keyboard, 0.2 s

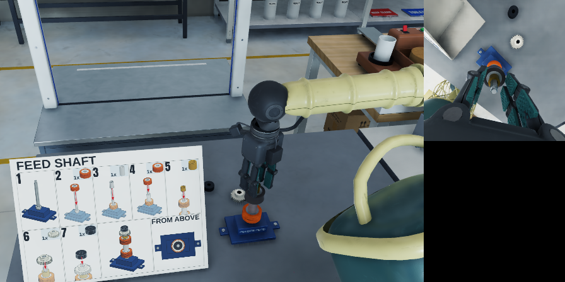R 137 676 719, 0 100 0, 78 0 62, 40. Base. Camera 850, 3 61 79, 100 -4 0

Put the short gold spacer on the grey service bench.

> f4
